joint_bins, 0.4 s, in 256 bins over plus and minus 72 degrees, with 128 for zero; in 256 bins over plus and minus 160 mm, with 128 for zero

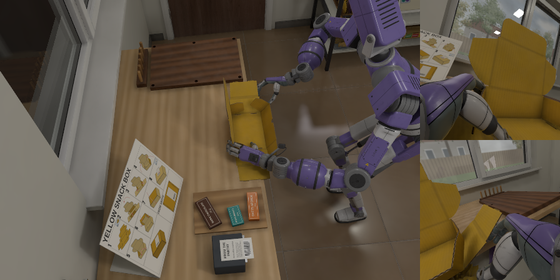R joints 56 62 -62 130 -14 -64 142, 498 -182 32, 56 49 -66, 72 -69 10, 60, tips 15 9 124, 21 84 126, 4 84 125, -12 85 122. L joints 57 30 -34 80 109 -17 -24, 636 79 31, 30 -82 -49, -90 -6 -44, 92, tips 26 7 124, 21 -101 125, 4 -100 126, -12 -100 122. Torso joints 341. Base. Camera 733 1101 1429, 2 -61 -80, -100 6 -7

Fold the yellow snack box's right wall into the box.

138 119 123 137 124 108 94 162 128 128 128 128 128 128 128 128 128 128 128 128 128 128 128 128 128 128 128 255 128 128 128 128 129 129 128 128 128 128 128 128 128 128 128 128
